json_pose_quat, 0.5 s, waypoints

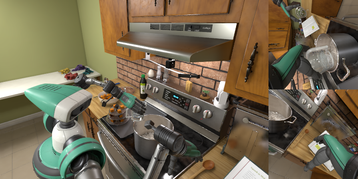R 330 -497 284, 0 0 -100, 100 0 0, 96, tips 15 -12 123, 21 106 124, 4 106 125, -13 107 122, -28 104 102. L 445 -80 271, 72 -4 -70, 6 100 2, 86, tips 16 6 124, 21 -94 125, 4 -96 125, -12 -96 122, -28 -87 109. Base. Camera -41 -732 784, 53 74 -42, 81 -59 -3
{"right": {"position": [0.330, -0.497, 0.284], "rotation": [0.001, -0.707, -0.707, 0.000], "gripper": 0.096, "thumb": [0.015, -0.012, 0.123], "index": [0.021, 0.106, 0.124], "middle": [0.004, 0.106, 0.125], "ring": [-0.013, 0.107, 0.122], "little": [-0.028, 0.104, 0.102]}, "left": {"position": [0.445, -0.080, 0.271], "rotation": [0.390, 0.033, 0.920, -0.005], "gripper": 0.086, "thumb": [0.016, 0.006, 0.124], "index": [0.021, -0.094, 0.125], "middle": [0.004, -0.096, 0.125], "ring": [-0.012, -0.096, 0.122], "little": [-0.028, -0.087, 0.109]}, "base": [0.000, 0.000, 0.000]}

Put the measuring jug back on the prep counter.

{"right": {"position": [0.329, -0.497, 0.284], "rotation": [0.000, -0.707, -0.707, 0.000]}, "left": {"position": [0.462, 0.051, 0.269], "rotation": [0.434, 0.089, 0.896, -0.031], "gripper": 0.071, "thumb": [0.015, -0.036, 0.125], "index": [0.020, -0.063, 0.123], "middle": [0.005, -0.077, 0.124], "ring": [-0.011, -0.090, 0.122], "little": [-0.028, -0.084, 0.109]}}
